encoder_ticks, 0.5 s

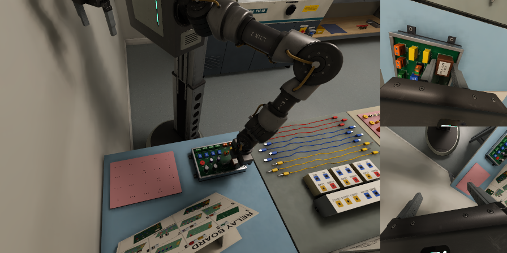R joints 161 -12 -126 107 -14 52 -156, 355 61 513, 0 0 -100, -34 94 0, 110. L joints 55 99 -123 109 -23 -13 62, 126 603 51, 0 0 -100, 47 88 0, 37. Torso joints 922. Camera 560 717 813, -43 -42 -80, -74 67 5
3877,1910,614,3261,1889,2635,267,110,2678,3170,649,3292,1781,1900,2758,37,922

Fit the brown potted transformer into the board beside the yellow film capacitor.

3877,1910,614,3262,1889,2634,268,110,2693,3244,728,3353,1681,1901,2756,37,922
